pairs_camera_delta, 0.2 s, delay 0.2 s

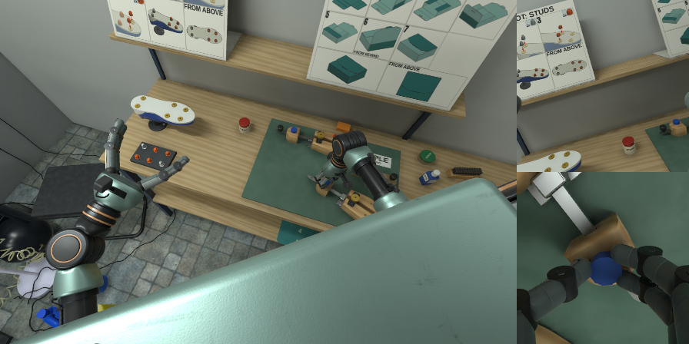R 250 34 882, 0 47 88, -93 33 -17, 16, tips 0 -17 145, 12 14 145, -12 18 146. L -229 -57 524, 43 -84 33, 87 48 9, 126, tips 0 75 145, 12 -74 147, -12 -74 147. Base. Camera 863, 0 -47 -88

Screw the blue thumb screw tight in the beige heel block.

R: position x=-1 y=+5 z=+3 rotation rx=-0.2 ry=+25.5 rz=+48.0 grip=-15 thumb thumb_x=+0 thumb_y=+19 thumb_z=-8 index index_x=+0 index_y=-13 index_z=-4 middle middle_x=+0 middle_y=-15 middle_z=-6 | L: position x=+1 y=-1 z=+1 rotation rx=-0.1 ry=+0.0 rz=+0.0 | base forward=+0 left=+0 turn_left=+0.0
